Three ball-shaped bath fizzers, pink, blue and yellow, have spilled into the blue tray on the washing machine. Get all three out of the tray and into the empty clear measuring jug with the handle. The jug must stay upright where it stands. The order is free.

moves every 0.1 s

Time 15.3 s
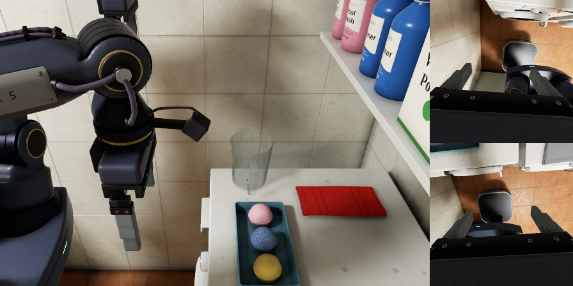C537 R474598337500600500500500400110e403543304 L452578438500600500500500400110e378539423

R499499500 L499499500
Le499501508
Le497502520
Le496504527
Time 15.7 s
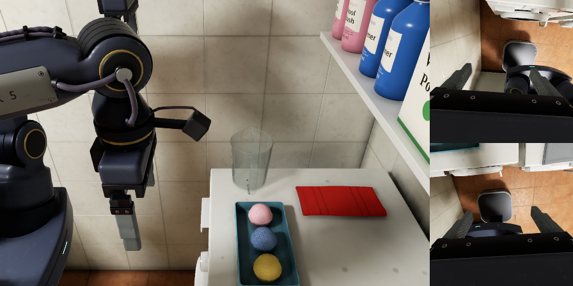C537 R474597337500600500500500400110e403543304 L452577439500600500500500400110e377540427

L498500500e498505527
Le499505524
Le500504520
Le501503516
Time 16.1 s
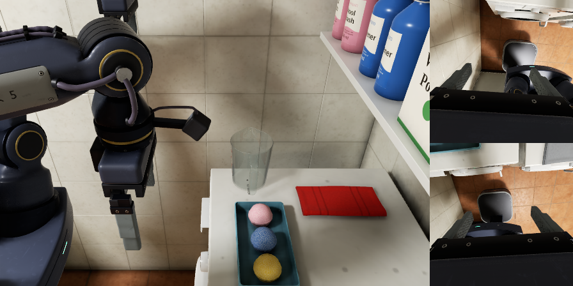C537 R474597337500600500500500400110e403543304 L452578439500600500500500400110e377542437

Le501503512
Le501503510
hold
Le501502507
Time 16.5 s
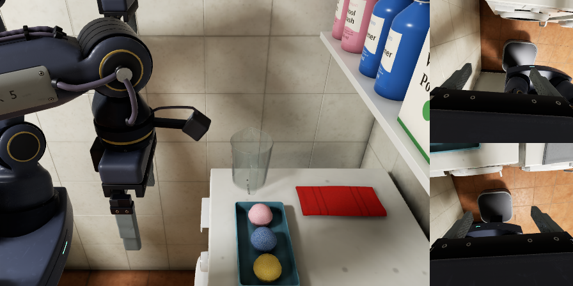C537 R474598337500600500500500400110e403543304 L452578439500600500500500400110e377543441

hold
Le501502506
hold
hold
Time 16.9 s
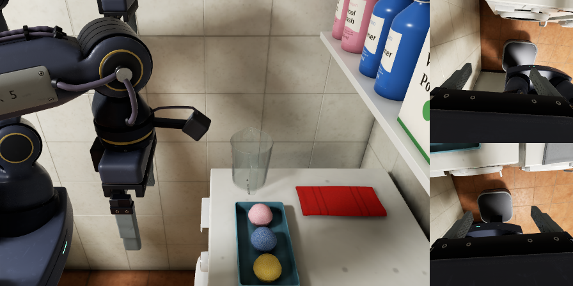C537 R474598337500600500500500400110e403543304 L452578439500600500500500400110e377543443

Le501502504
hold
L499499499
hold
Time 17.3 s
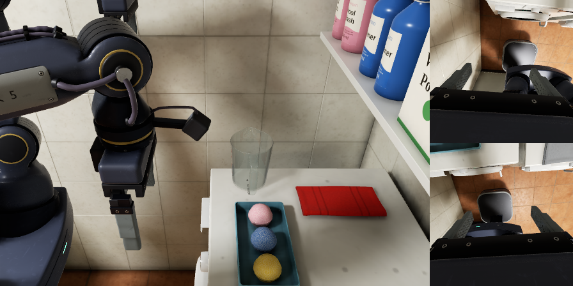C537 R474598337500600500500500400110e403543304 L452578439500600500500500400110e378544444

L499499499500500500469e501501504
L502503496500498500500e503501505
L507508491500496500500
R499500499 L515515485500493500500
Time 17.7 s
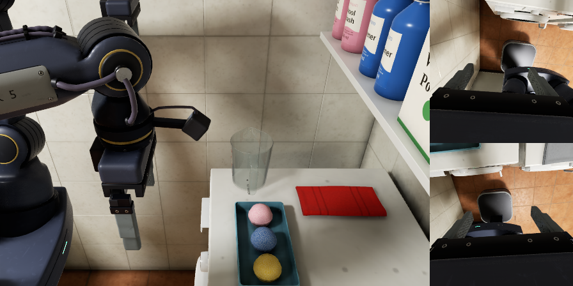C537 R474598337500600500500500400110e403543304 L454580436499600500505500400096e379544446

L522522478500490499500
L527528473500489499500
L530530471500489500500
L531531470500489500500
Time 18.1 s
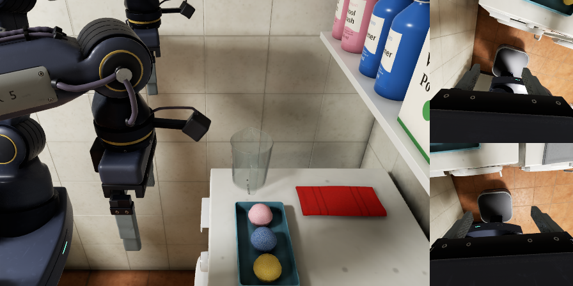C537 R474598337500600500500500400110e403543304 L467593425499600500521501402079e391545446

L531531470500489499500
L530531470499489499500
L530531470499489499500
L531532470500488499500
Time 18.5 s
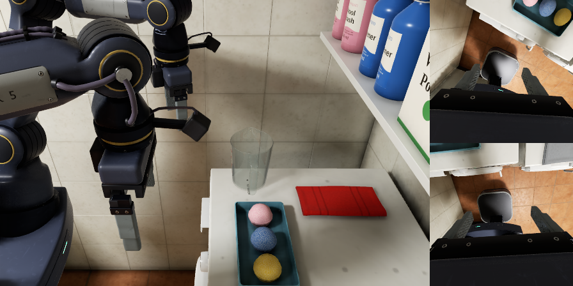C537 R474598337500600500500500400110e403543304 L481607412500600500538500407079e407547444

L531532470500488500500
L530531471500489500500
L530531472500489499500
L530531472499489499500
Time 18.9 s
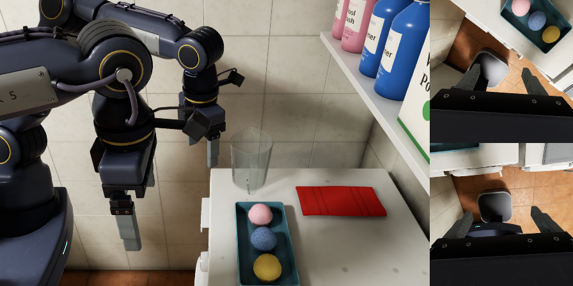C537 R474598337500600500500500400110e403543304 L495622399499600500553501415079e424553437

L531532472499489499500
L531532472500489499500
L530532471500488499500
L531533471500488499500
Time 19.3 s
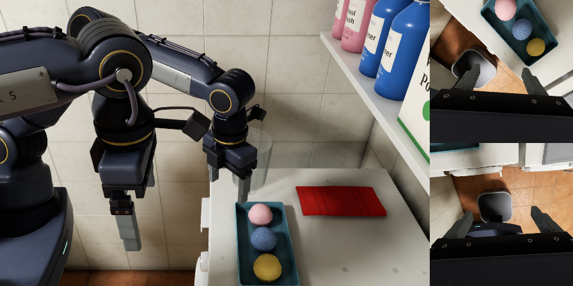C537 R474598337500600500500500400110e403543304 L507634388499600500566501425079e440563426

L531533472500489499500
L530533473500489499500
L529533474500489499500
L527533475499489499500
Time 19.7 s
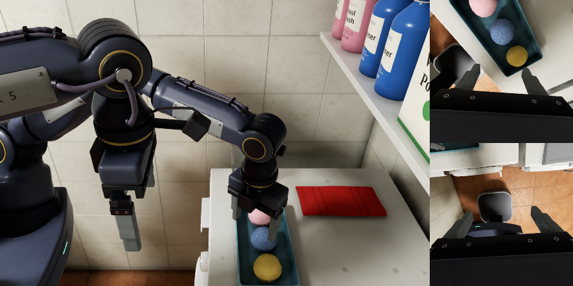C537 R474598337500600500500500400110e403543304 L522652374499600501579501439079e453578412

L525532477499489499500
L519526484500490499500
L511520490500493500500
L504510496500496499500
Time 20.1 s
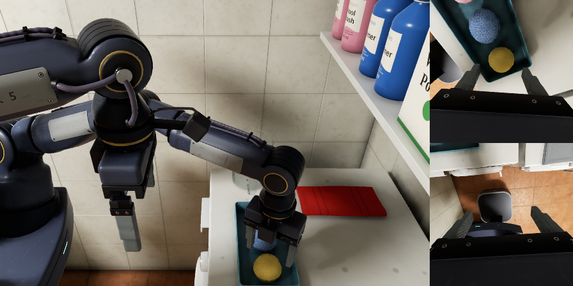C537 R474598337500600500500500400110e403543304 L529663367499600500586501450079e459594401

L501503499
hold
hold
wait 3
L498499502
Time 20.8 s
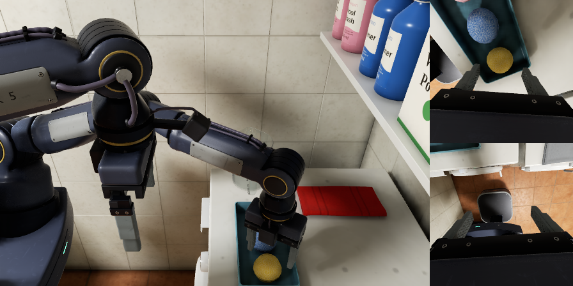C537 R474598337500600500500500400110e403543304 L530663367500600500587500450079e459594401

hold
hold
hold
L498506500
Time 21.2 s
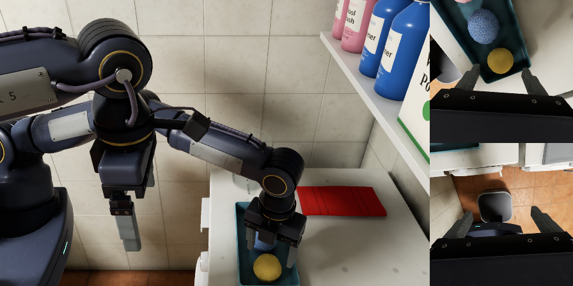C537 R474598337500600500500500400110e403543304 L530663368500600500587500450079e459594401

L497514501
L498521501
L498525501499500500500
L498521501
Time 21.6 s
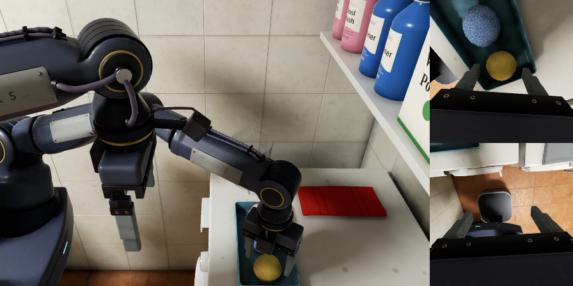C537 R474598337500600500500500400110e403543304 L529671368500600500587500450079e460596402

L498515501
L499507500500500500500
hold
hold
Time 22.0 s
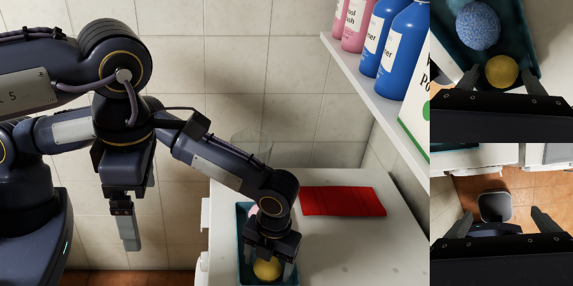C537 R474598337500600500500500400110e403543304 L529676368500600500587500450079e461598402

L499499500500500500460
L499499500500500500460
L498499500500500500460
hold
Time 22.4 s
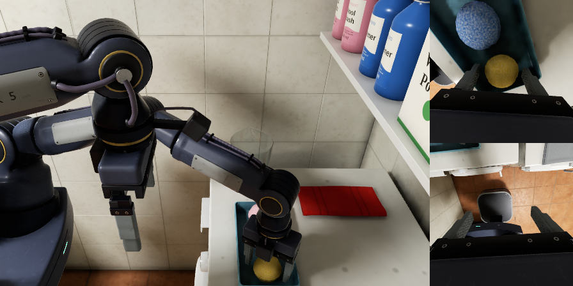C537 R474598337500600500500500400110e403543304 L529676368500600500587500450073e461598402

L499499501
L499499501500500500460
L499499501500500500490
L499499501500500500490
L499498501500500500490
L499491501
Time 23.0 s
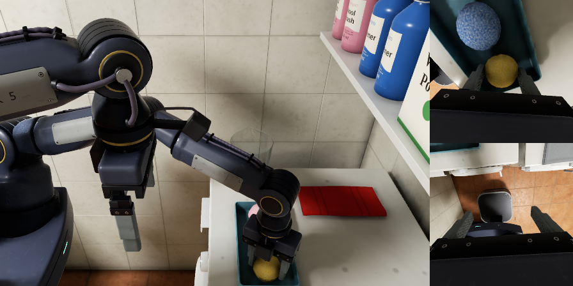C537 R474598337500600500500500400110e403543304 L529676368499600500587501450061e461598402

L499482503
L498469509
L498461517
L498458527e494479520
